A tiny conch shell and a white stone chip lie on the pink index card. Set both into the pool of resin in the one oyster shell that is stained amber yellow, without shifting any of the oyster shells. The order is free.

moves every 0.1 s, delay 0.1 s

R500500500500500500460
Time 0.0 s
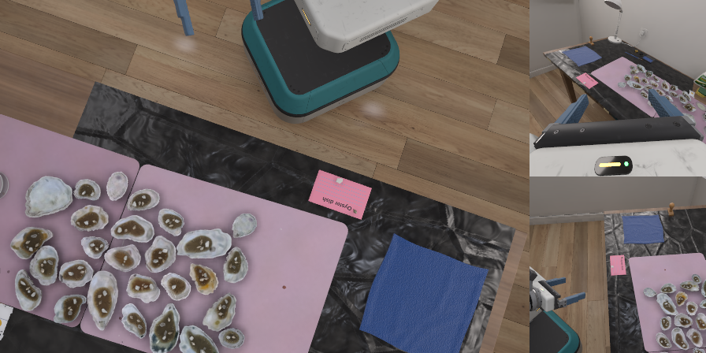C584 R485666325521544413411472465110e546592410

R503503498501500499460
R508507494502499497460
R515514489504501495460
R521520484507504493460
R526523481510507491460
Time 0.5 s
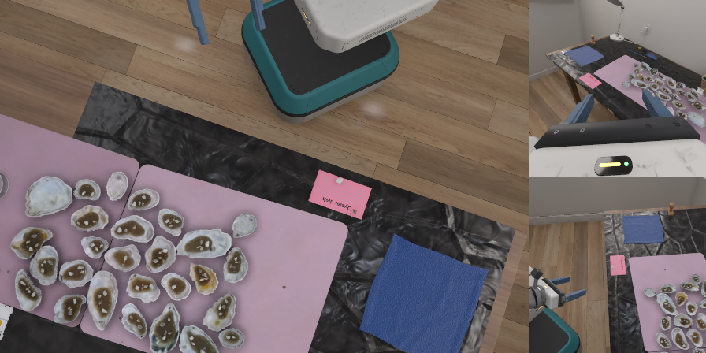C584 R489671322522547414409479465084e545592410

R528525480511510490460
R527526480511511491460
R527525481511512492467
R525524482511513492500
R525523482511514493500
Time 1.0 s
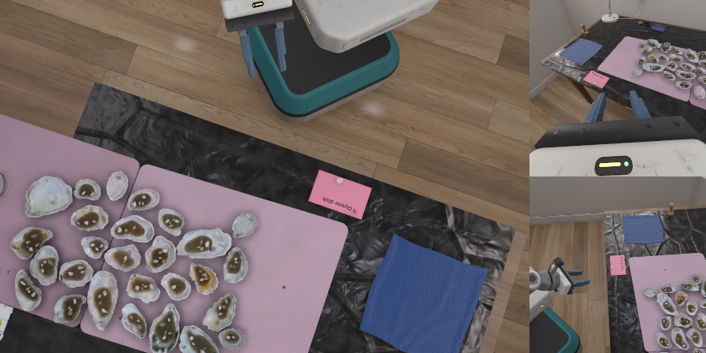C584 R504684311515560422402500481039e545592413

R524523482510514494500
R524523482509515494500
R524523483509516495500
R525523483509516496500
R524523482507516498500
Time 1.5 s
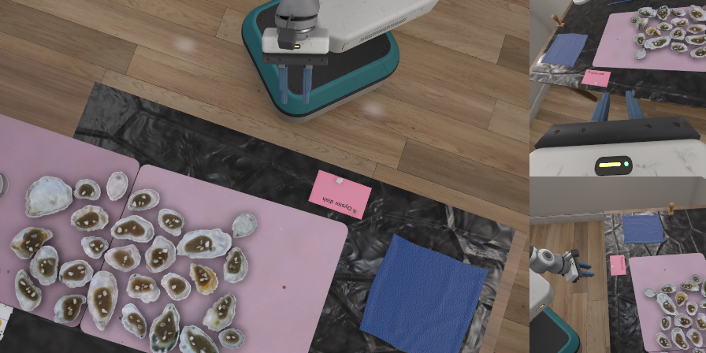C584 R516696302501572431401511509029e540592409

R524523482507517499500
R525524483506518500500
R526523483504518502500
R526523482502517503500
R527524482501517504500
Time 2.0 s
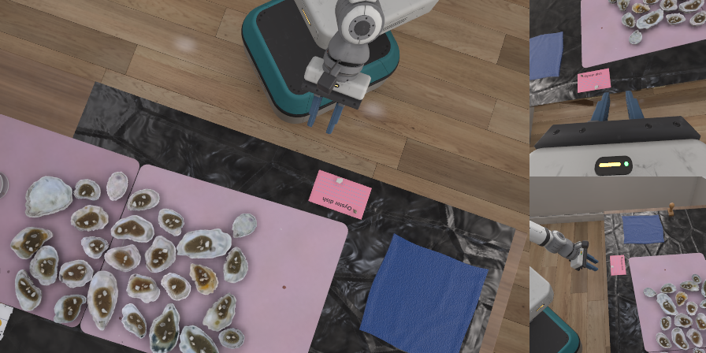C584 R530709292480579442409508541029e538593392

R527525481500518505500
R529526480498517507500
R528525481496515507500
R527523483495513506500
R521518486496509505500
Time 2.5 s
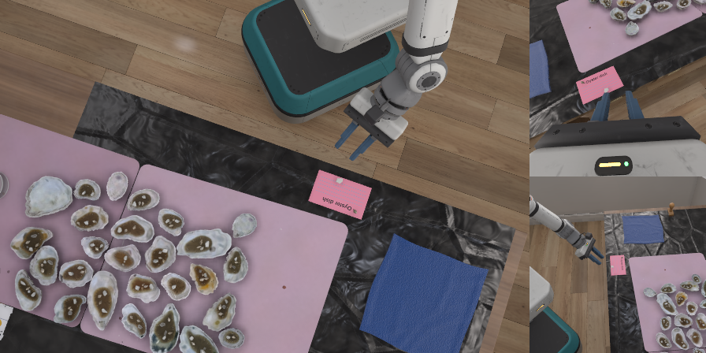C584 R544722282455573449426501567029e551602365

R515513490497505504500
R508507495498503502500
R503503498
hold
hold
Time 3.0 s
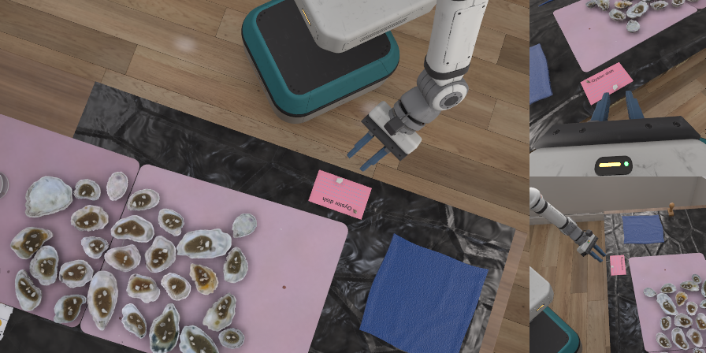C584 R550727279448569450431500573029e560609355

hold
R497504496500499500497
R493510490500499500496
R488517485
R486520482500500500497
R487519484
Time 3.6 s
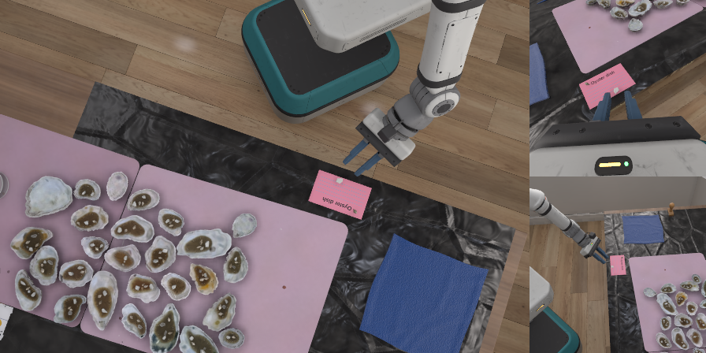C584 R547731275448569450430500572025e559611351

R490516487
R493512492
R495509494
R497505497
R499502499
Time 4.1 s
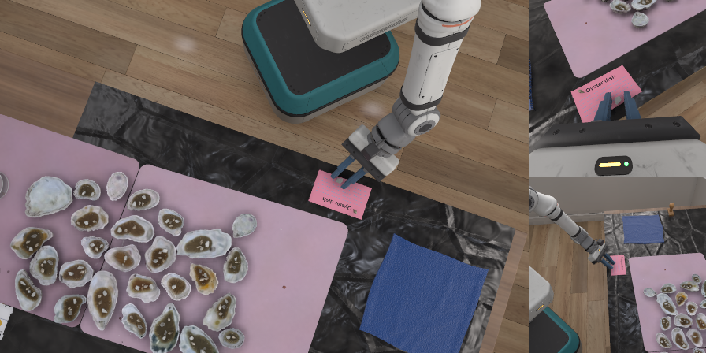C584 R542739269448569450430500572022e558618342

R500501500
hold
hold
R499500500500500500497
hold
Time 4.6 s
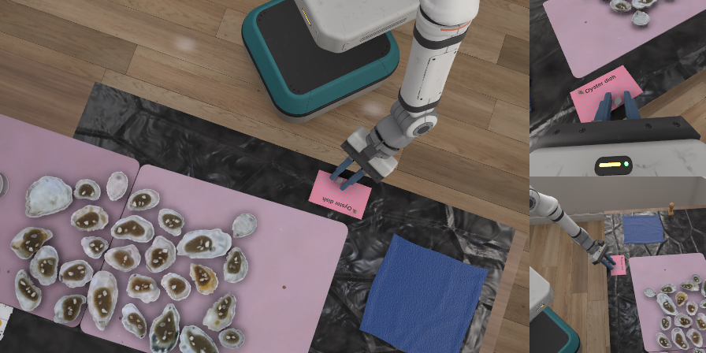C584 R542740268448569450430500572022e558618342

R500500500500500500497
hold
R500500500500500500497
hold
R500499500500500500497
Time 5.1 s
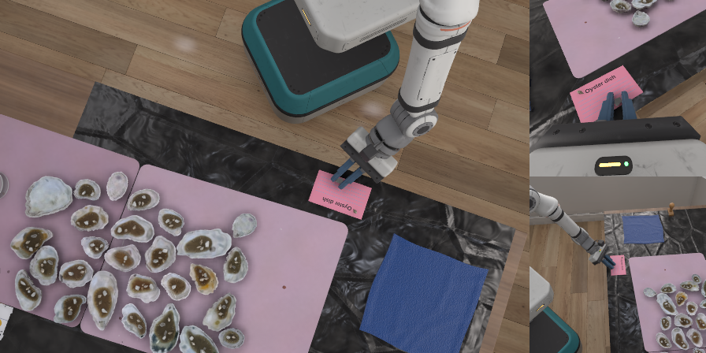C584 R542740268448569450430500572013e558618342

hold
hold
hold
R498493499500500500497
R494485497500500500497
R486477491500499500497
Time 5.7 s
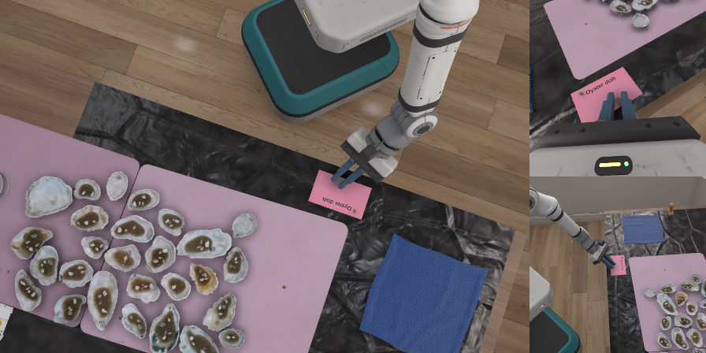C584 R541738268448569450430500572012e558617342

R477473484499498500500
R466477477498497501500
R459484473498496502500
R456489470498495502500
R455491470498494502500
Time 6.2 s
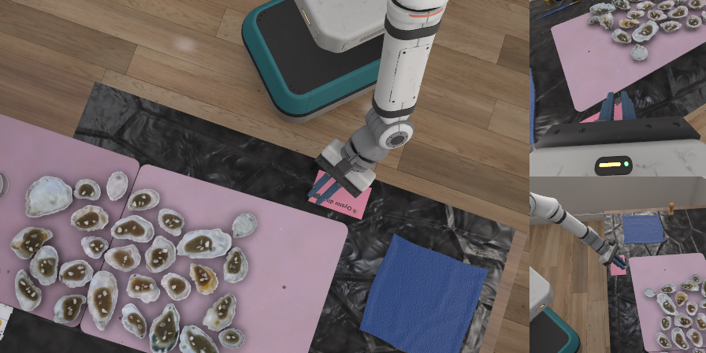C584 R525727257450567446427500568012e548613345

R455494470497493502500
R455497469497493502500
R455500469497494502500
R455502470497494502500
R455504470498494502500
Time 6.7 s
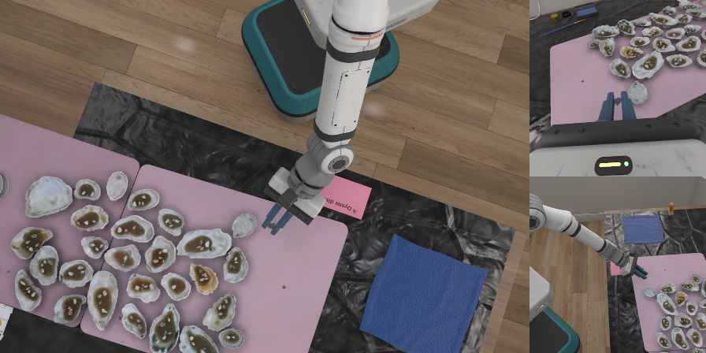C584 R501726241454563437419500559012e534617340

R456505470498495502500
R460505473498496501500
R466505477498497501500
R475503483
R484502488
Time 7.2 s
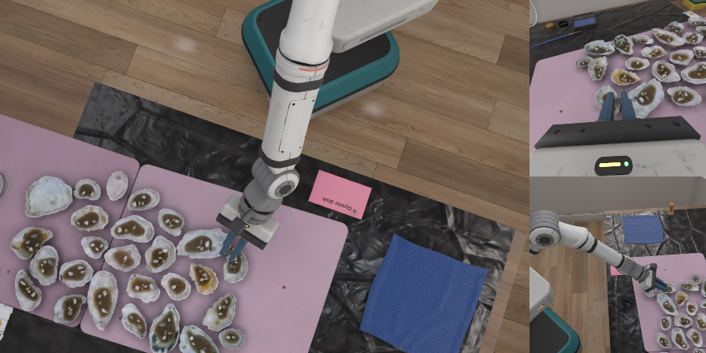C584 R480728227458560432415500553012e521627333

R493501494
hold
hold
hold
hold
R494501496
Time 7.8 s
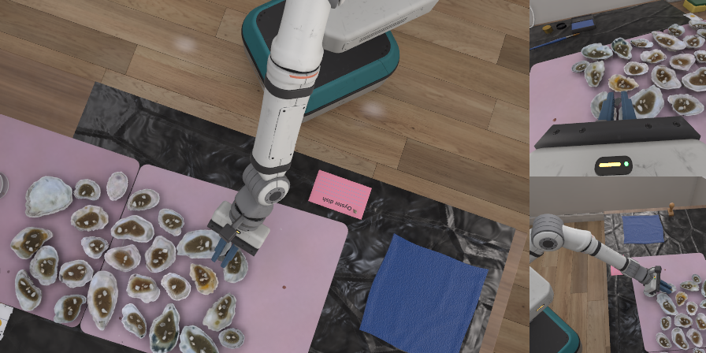C584 R477729225457560432415500553012e518629331

R487503491
R478505484
R475506481500501500500
R478509483
R484511487
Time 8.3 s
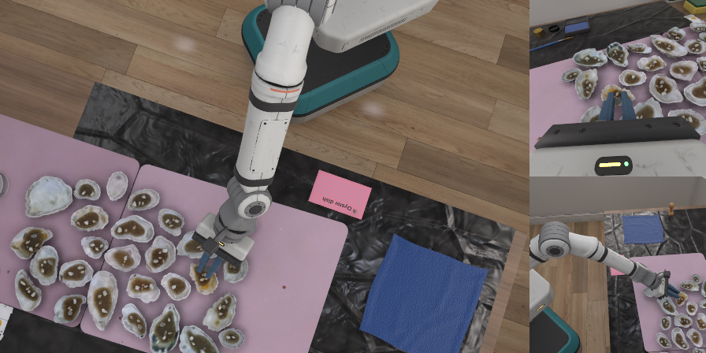C584 R468731218457560433416500554012e514635327

R490510492500500500500
R495509495
R499506498
R500503499500500500506
R500501500
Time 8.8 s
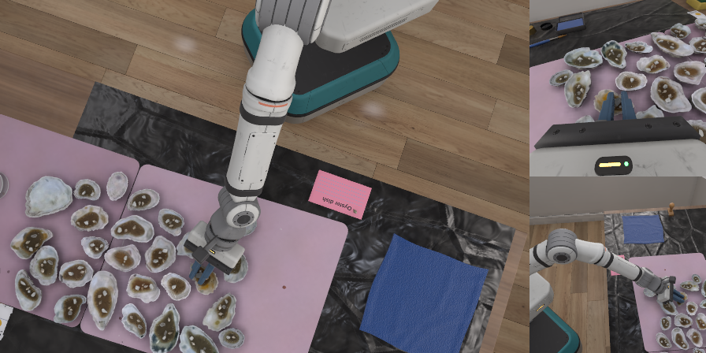C584 R464736215457560433416500554012e511642324

hold
R500500500
hold
hold
R501492502
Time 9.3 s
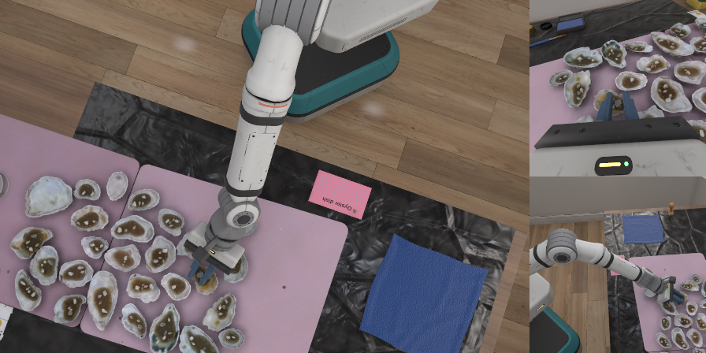C584 R464736215457560433416500554018e511642324

R505484505
R517478511501497500500
R529479517504494499510
R541484522507490497500
R548491526509487496500
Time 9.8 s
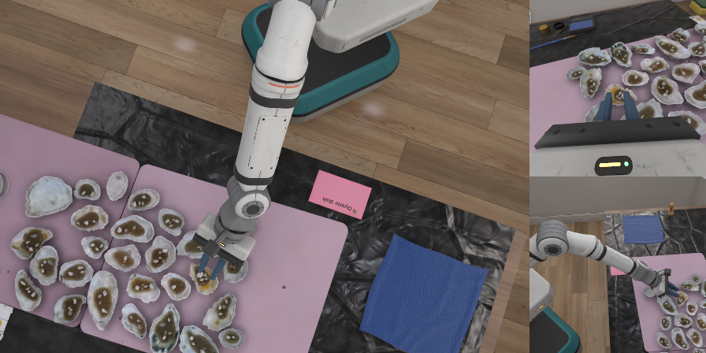C584 R473728220461563433413499549024e515633329

R552496527509485495500
R551497526508484495500
R542499522505485495500
R532500517503488496500
R526502514501490497500
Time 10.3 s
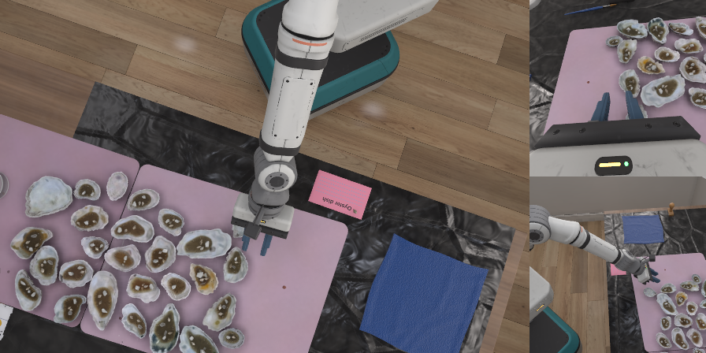C584 R497725232484574434403501525028e522620339

R527502515500490497500e505492508
R536503520499487497500
R547503524498484497500
R552508527497483498500
R552506526495484499500
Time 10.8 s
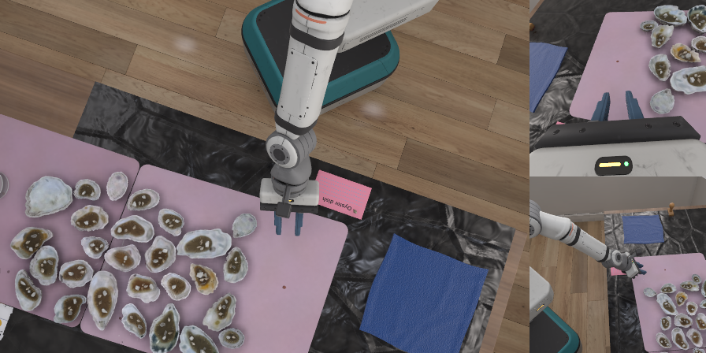C584 R516726242503574432400506502028e525615344

R551507527495485501500
R550508527495486502500
R547508525495488503500
R541508521496490503500
R531506515498492502500
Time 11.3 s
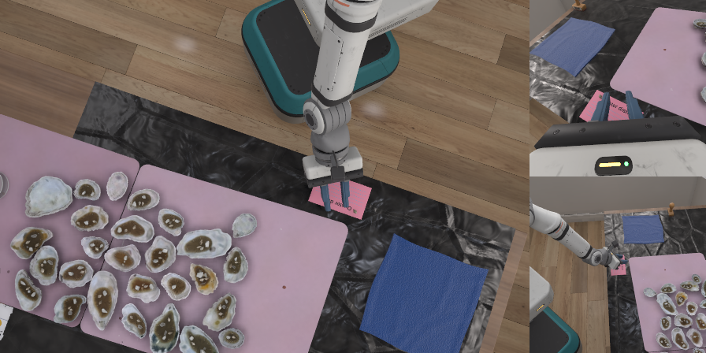C584 R542730256518568429403502477028e533611347

R520504510499494502500
R510502506
hold
hold
hold
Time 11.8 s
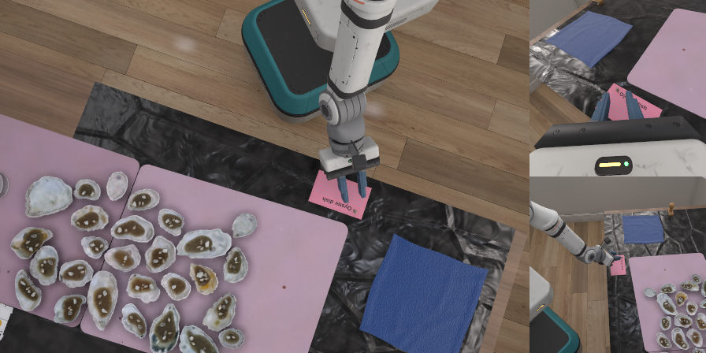C584 R550731260521567429404500471028e537611348

hold
R502503495500500500497
R503507491
R505511486
R506513485500500500497
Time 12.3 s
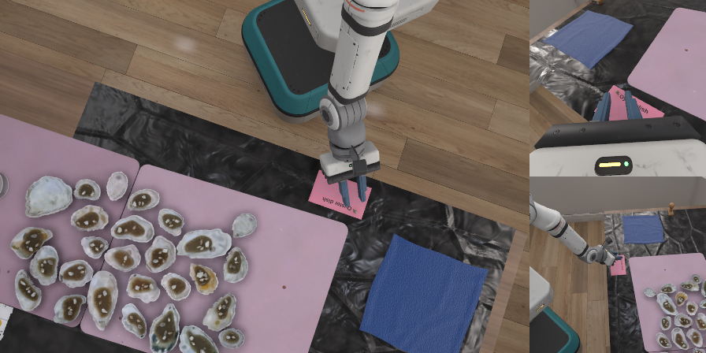C584 R550733257522567429404500471025e538612346

R505512486
R504511489500500500497
R503508493
R502506495500500500497
R501504497
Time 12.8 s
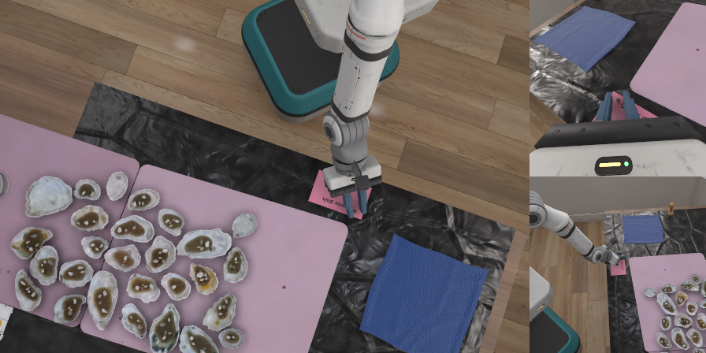C584 R553739251522567429404500471016e539618339

hold
hold
R500499500500500500497
R500500500500500500496
R500500500500500500497
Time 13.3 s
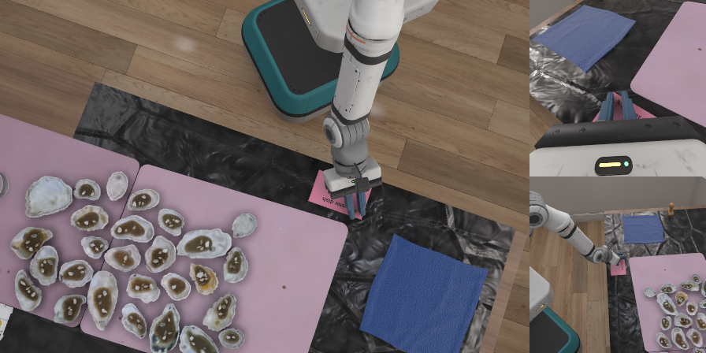C584 R553740250522567429404500471012e539619338

hold
R499500500500500500497
hold
R500500500
hold
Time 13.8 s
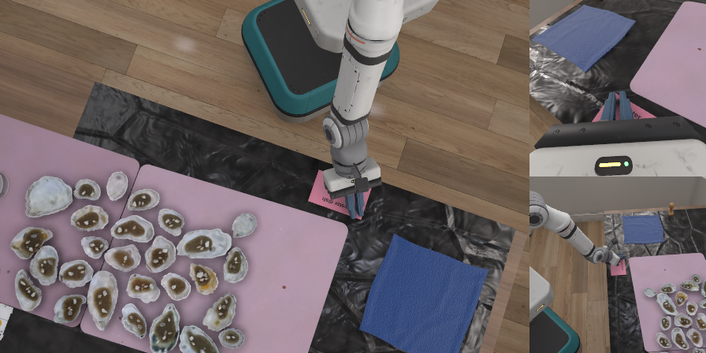C584 R553740250522567429404500471007e539619338

hold
hold
R498493500
R494485499
R485477497499501500500
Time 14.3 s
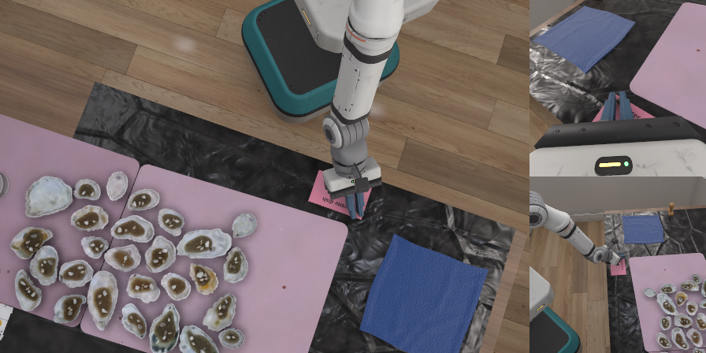C584 R552738250522567429404500471007e539618338

R475475494499502500500
R463479491499504500500
R454484489499506500500
R449489488499507499500
R448491488498508499500
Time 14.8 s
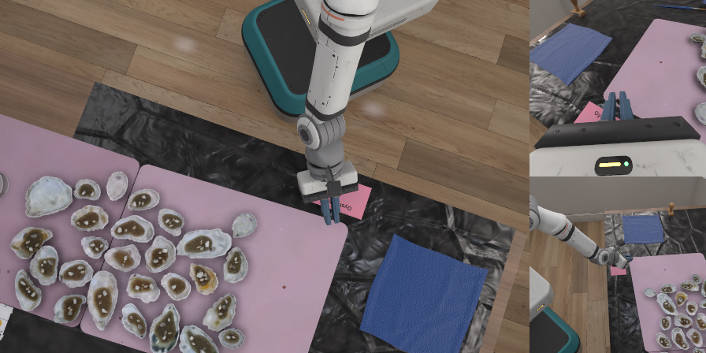C584 R534728246517566427403499477007e532614344

R447494487498509500500
R447496487498509500500
R447498488498509500500
R447499488498509500500
R447501488498509500500
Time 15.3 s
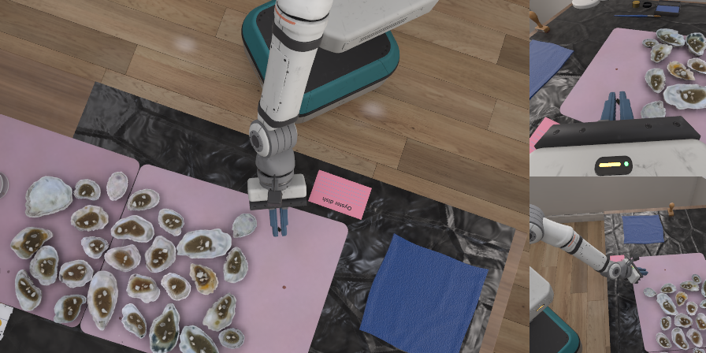C584 R506726240506563423400500493007e521616343

R447502487498509500500
R448504488498509500500
R449504488498507501500
R454504489499505501500
R461504491499504500500
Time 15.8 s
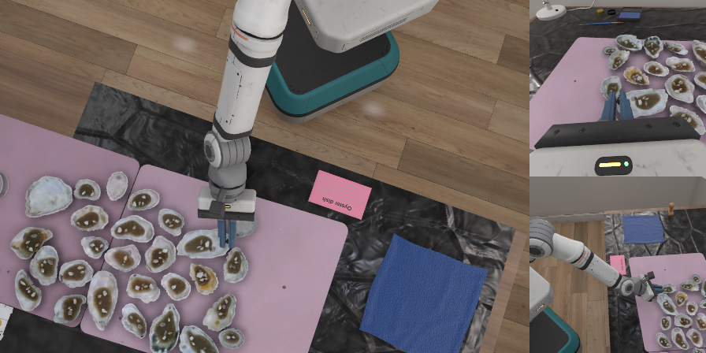C584 R479728233494561421400500507007e509623340

R472503494
R482502496
R492500498
hold
R500499500
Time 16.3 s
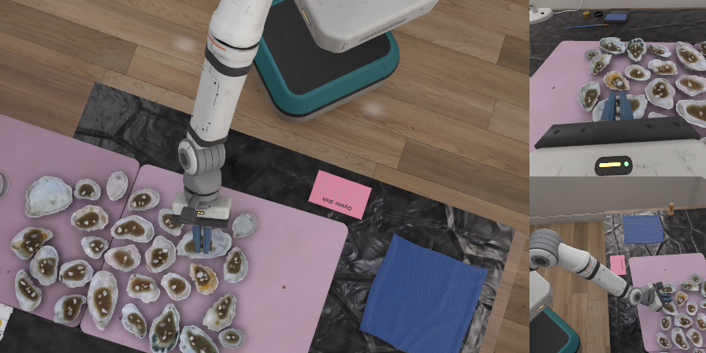C584 R468729231493560421400500509007e503628338

hold
hold
hold
hold
hold
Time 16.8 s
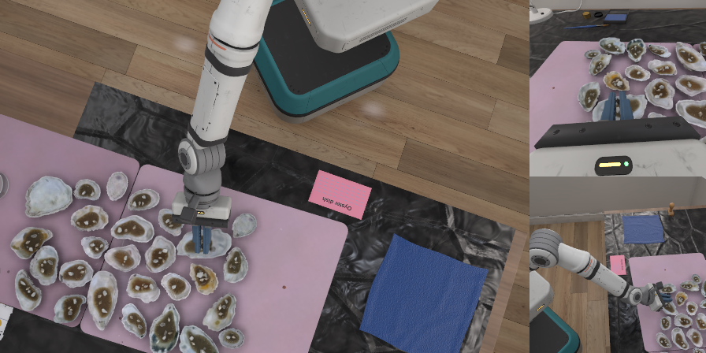C584 R468729231492560420400500510007e503628338

R500500494500501500500
R500501486
R501504476500502500500
R500505470500503500500
R500506469500504500500
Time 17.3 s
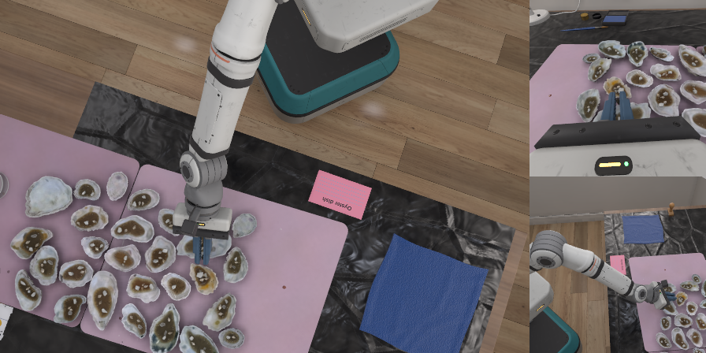C584 R468730224491560421401500512007e503632335

R499507472500503500500
R500508478
R499510485
R499509492
R500508496
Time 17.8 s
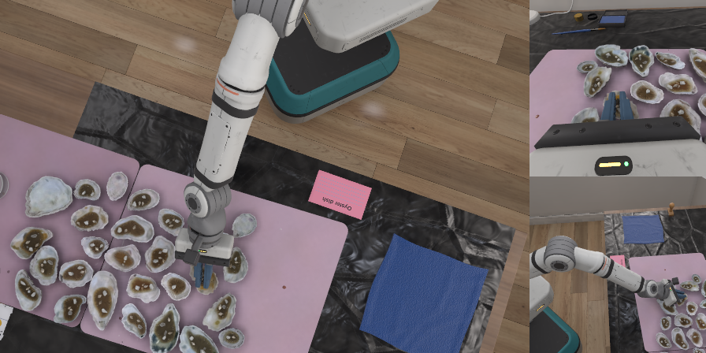C584 R468735212488560421401500515007e504642327

R500504498
R500503499500500500506
hold
hold
hold
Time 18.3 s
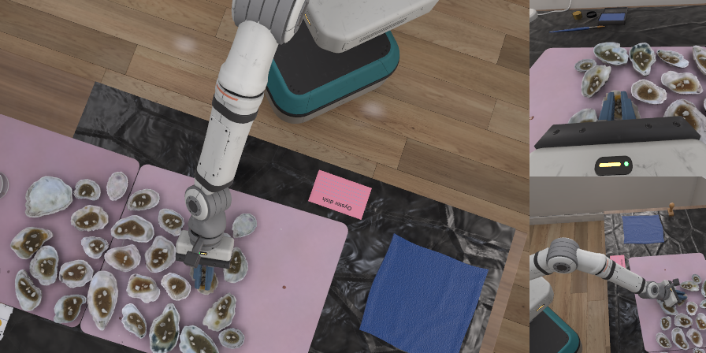C584 R467737211488560421401500515013e503644326

hold
hold
R501491503
R501482507
R502473516
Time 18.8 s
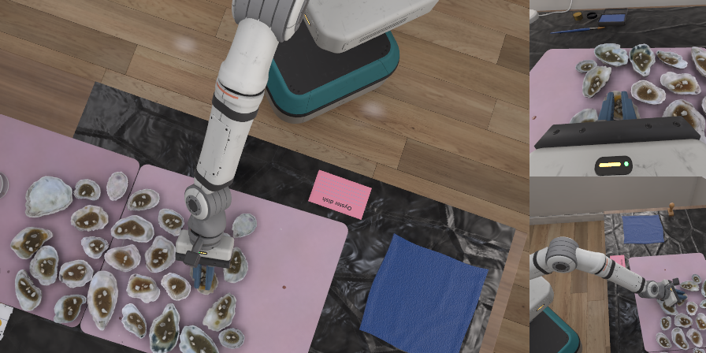C584 R468734212488560421401500515013e503643326

R504469525500500500537
R505469533
R505474536
R504483528
R503489518
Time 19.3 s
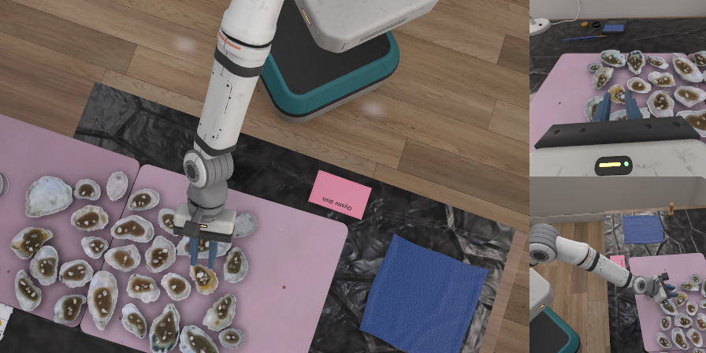C584 R470720226488560421401500515029e506627338

R502496509
hold
hold
hold
hold
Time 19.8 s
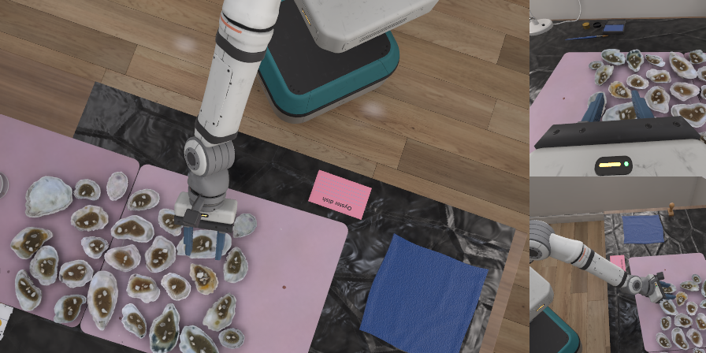C584 R470718230488560421401500515050e507622341

hold
hold
hold
hold
hold
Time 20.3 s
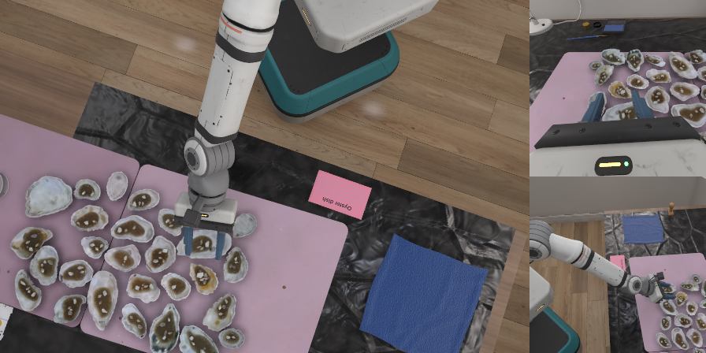C584 R470718230488560421401500515050e507622341

hold
hold
hold
hold
hold
